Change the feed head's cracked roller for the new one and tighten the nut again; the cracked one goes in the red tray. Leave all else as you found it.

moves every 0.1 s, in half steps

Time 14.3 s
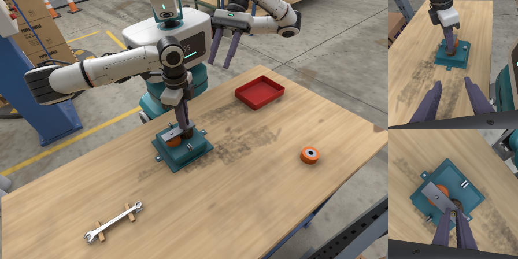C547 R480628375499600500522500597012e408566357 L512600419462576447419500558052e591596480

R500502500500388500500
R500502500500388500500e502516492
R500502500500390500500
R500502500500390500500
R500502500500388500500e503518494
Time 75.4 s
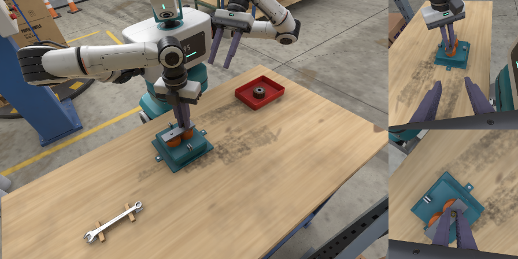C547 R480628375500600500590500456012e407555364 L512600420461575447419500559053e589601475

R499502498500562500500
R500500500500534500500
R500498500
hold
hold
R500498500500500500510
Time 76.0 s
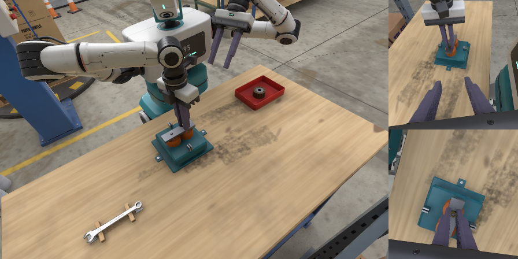C547 R480628375500600500573500432012e406554365 L512600419461575447419500559053e589601475

R500500500500500500509
hold
R500500500500498500500
R500500500500488500500
R499498498500474500500
R499498498500450500500
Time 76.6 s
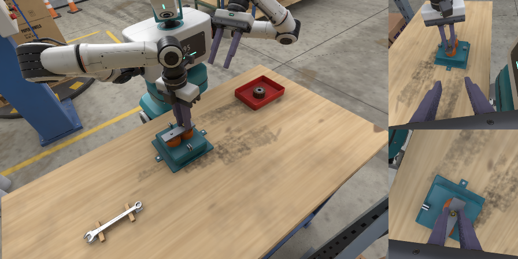C547 R480628375500600500582500443021e406554364 L512600419461575447419500559053e589601475

R500500500500426500500e505510492
R501500502500408500500
R500500500498396501500
R500502500500390500500
R500500500500388500500
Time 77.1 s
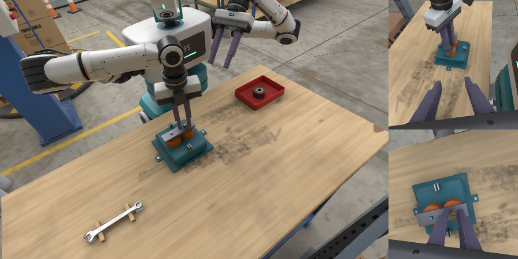C547 R480628375500600500595500532021e407560361 L512600419461575447419500559053e589601475

R500500500500390500500e501518490
R500500500500390500500
R500500500500388500500
R500500500500388500500e501520490
R500502500500390500500
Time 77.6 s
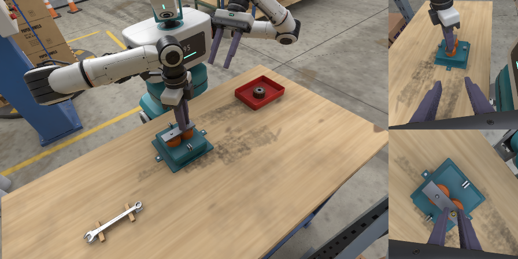C547 R480628375500600500530500595021e408565358 L512600419461575447419500559053e589601475

R500500500500390500500
R500500500500390500500e502518492
R500500500500390500500
R500500500500388500500
R500500500500388500500e505516492
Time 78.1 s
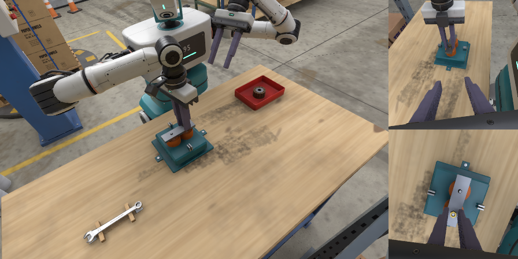C547 R480628375501600500432501574021e408571355 L512600420461575447419500559053e589601475

R500500500500390500500
R500500500500390500500
R500502500500390500500e506516494
R500500500500390500500
R500500500498388501500 L500500500
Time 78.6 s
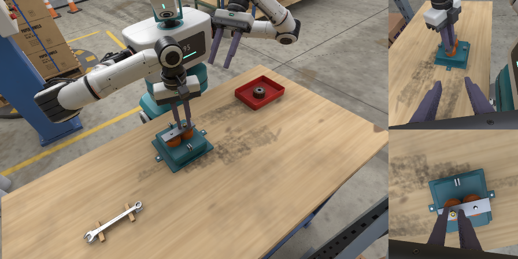C547 R480628375501600500405501469021e410576353 L512600419461575447419500559053e589601475

R500500500500388500500e507514496
R500500500500390500500
R500500500500394500479
R500500500498412501500
R500500500498436501500e506504499
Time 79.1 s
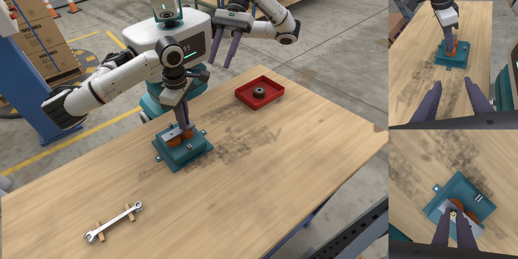C547 R481628375500600500468500405013e412580352 L512600419461575447419500559053e589601475

R500500500500466500500
hold
hold
hold
hold
R499500498500546500500
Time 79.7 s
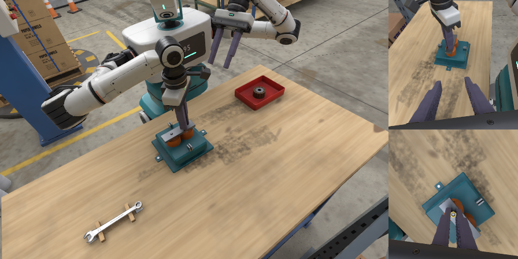C547 R481628375500600501477501403012e412580352 L512600419461575447419500559053e589601475

R500500500500592500500
R500500500500610500500e494480506
R500500500500612500500
R500500500500610500500
R500500500500610500500e494482506
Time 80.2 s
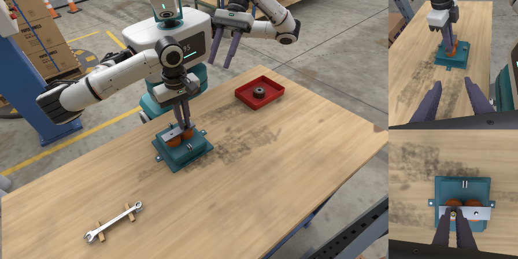C547 R481628375501600500407501463012e410576353 L512600419461575447419500559053e589601475

R500500500500612500500
R500500500500612500500
R500500500500610500500e493480509
R500500500500610500500
R500500500500610500500
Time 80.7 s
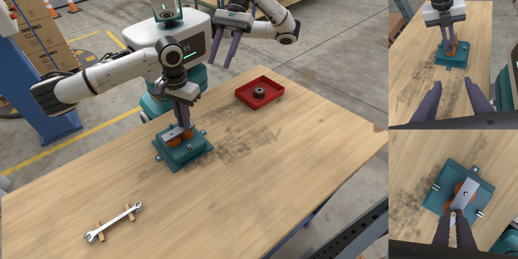C547 R480628375500600500416501554012e409571355 L512600419461575447419500559053e589601475

R500500500500610500500e495480508
R500500500500612500500
R500500500500612500500
R502500499500610500500e496480509
R502500499500610500500
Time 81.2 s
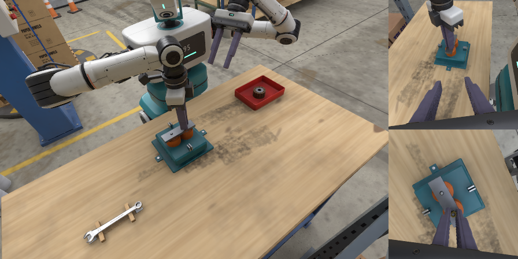C547 R480628375500600500515500599012e408566357 L512600419461575447419500559053e589601475

R501500497499612498500
R499500498499612498500e494478513
R499498498500610500500
R499498498500610500500
R499498498500612500500e499474514
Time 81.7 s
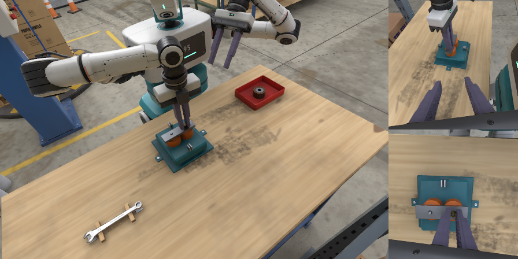C547 R480628375500600500593500537012e407561360 L512600419461575447419500559053e589601475

R499498498500612500500
R499498498498610501500
R499498498498606501510
R499498498500588500509e500478516
R499498498500564500500
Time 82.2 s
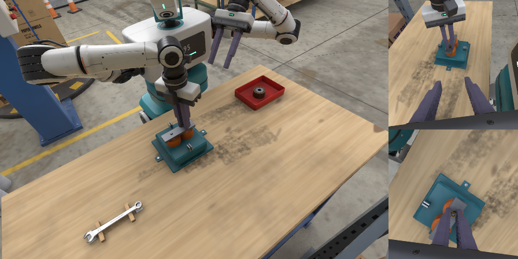C547 R481628375500600500586500449012e406555364 L512600419461575447419500559053e589601475

R499498498498534501500
hold
hold
hold
hold
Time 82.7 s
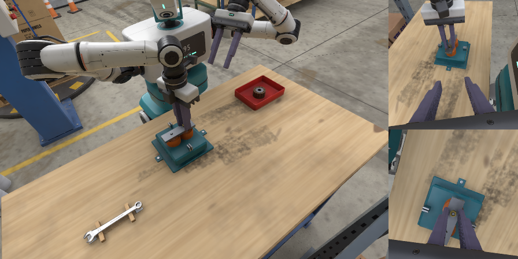C547 R480628375500600500573500432021e407553365 L512600419461575447419500559053e589601475

R500500500500454500500
R500500500500408500500
R500502500501390502500
R500502500500388500500e505520488
R500500500500390500500
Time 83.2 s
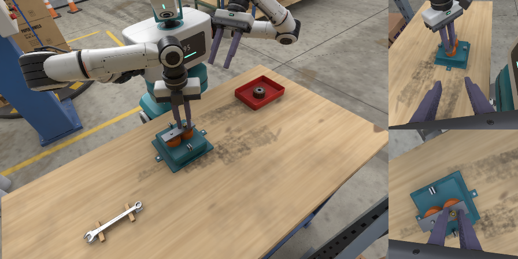C547 R480628375500600500599500511021e407558362 L512600419461575447419500559053e589601475

R500498500500390500500
R500500500500388500500
R500502500500388500500e501520490
R500502500500390500500
R500500500500390500500
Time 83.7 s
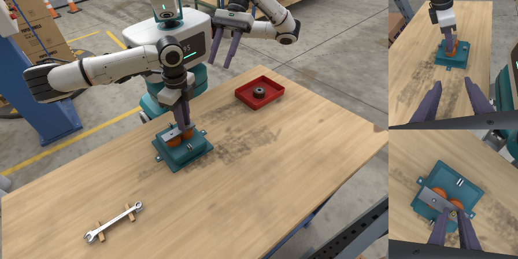C547 R481628375500600499540501592021e407564358 L512600419461575447419500559053e589601475

R500500500500390500500
R500500500500390500500e502516492
R500500500500388500500
R500500500500388500500
R500500500500390500500e505518492
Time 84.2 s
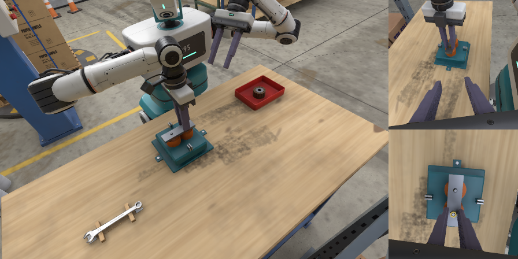C547 R480628375501600500441501580021e408570355 L512600419461575447419500559053e589601475

R500500500500390500500
R501500502500390500500
R500500500498388501500e506514494
R500500500498388501500
R500500500500390500500
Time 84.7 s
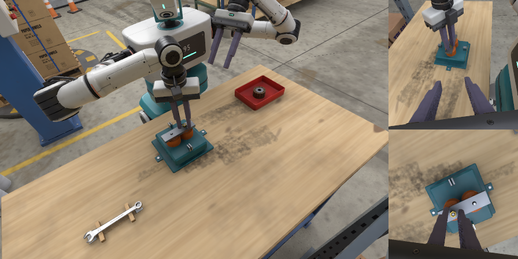C547 R480628375501600500401501489021e409575354 L512600419461575447419500559053e589601475

R500500500501390502500e506514494
R500500500500388500500
R500500500500388500500
R500502500498394501479e506516494
R500500500498414501500
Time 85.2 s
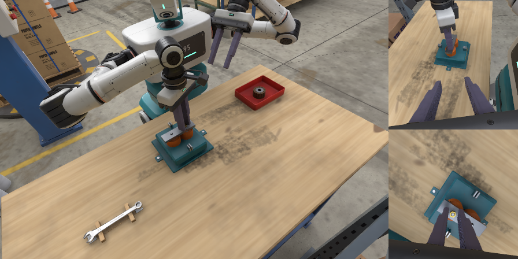C547 R480628375500600500457500410021e411579352 L512600419461575447419500559053e589601475

R500500500500436500500
R500500500500466500500
R500500500500490500500
hold
hold
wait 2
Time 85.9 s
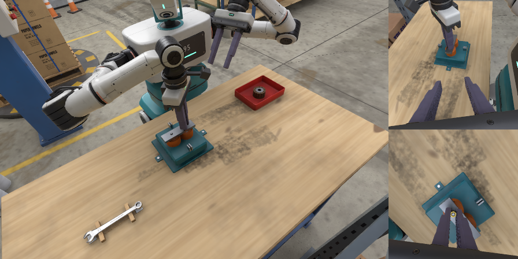C547 R481628375500600500477500403012e412581352 L512600419461575447419500559053e589601475

R500500500500546500500e495488503
R500500500500592500500
R500500500500610500500
R500500500500610500500e492480507
R500500500500610500500
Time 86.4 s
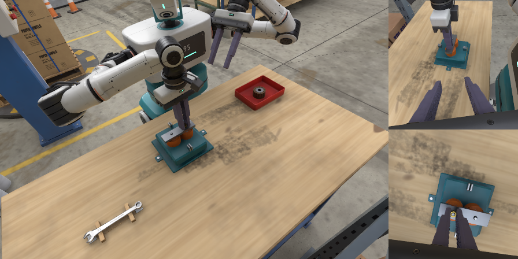C547 R481628375500600500417500445012e411577353 L512600419461575447419500559053e589601475

R500500500500612500500
R500500500500612500500
R500500500500610500500e492480507
R500500500500610500500
R500500500500612500500
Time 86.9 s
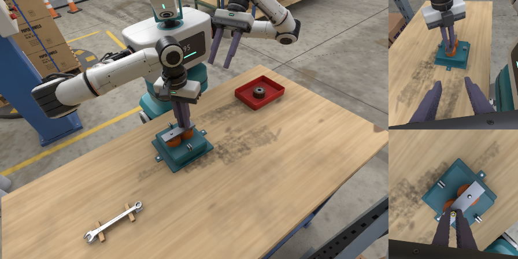C547 R480628375500600500406500535012e409572354 L512600419461575447419500559053e589601475

R500500500500612500500e495482508
R500500500500610500500
R500500500500610500500
R500500500500610500500e494478510
R500500500500610500500
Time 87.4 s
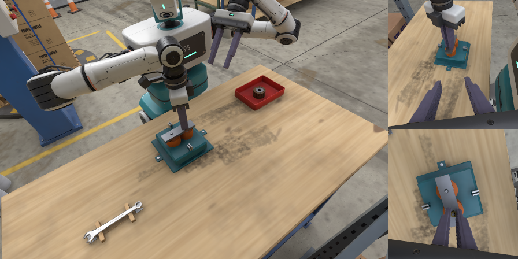C547 R480628375500600500494500600012e408567357 L512600419461575447419500559053e589601475

R501500497500612500500
R499500498500612500500e497478511
R499500498500610500500
R499498498498610501500
R499498498498612501500
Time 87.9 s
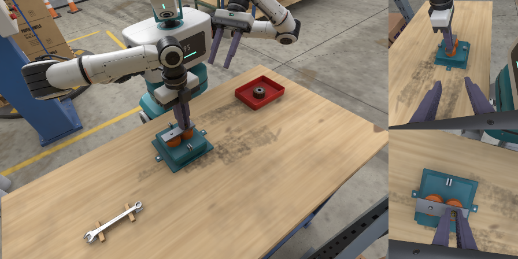C547 R480628375500600500583500555012e407562359 L512600419461575447419500559053e589601475

R499498498498612501500e498474515
R499498498498610501500
R499498498498610501500
R499498498500608500510e500474516
R499498498500588500509
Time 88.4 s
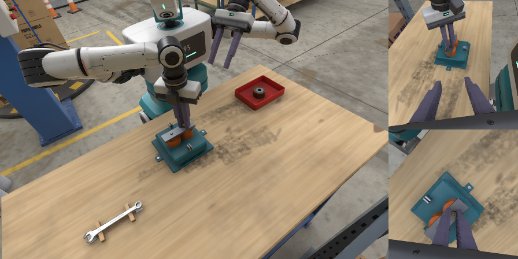C547 R481628375500600500594500465012e406556363 L512600419461575447419500559053e589601475

R499498498498562501500
R499498498498534501500
hold
hold
hold
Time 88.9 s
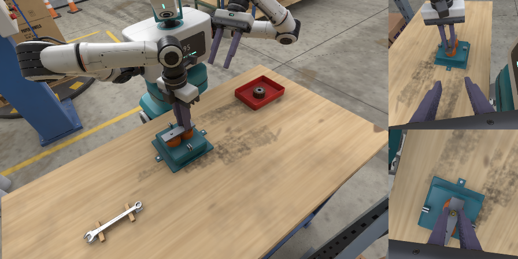C547 R480628375500600500573500432021e406554365 L512600419461575447419500559053e589601475

hold
hold
R500500500500454500500
R500500500500408500500
R500502500500390500500e504522486
R500502500500388500500
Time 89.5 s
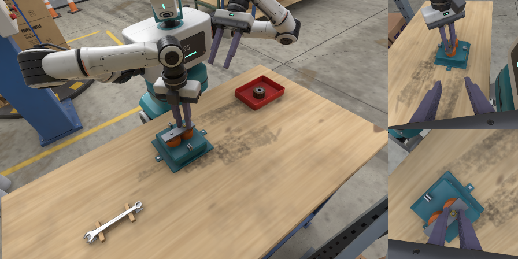C547 R480628375500600500598500480021e407557362 L512600419461575447419500559053e589601475

R500500500500388500500
R500500500500390500500
R500500500500390500500e504518491
R500500500500390500500
R500500500500390500500
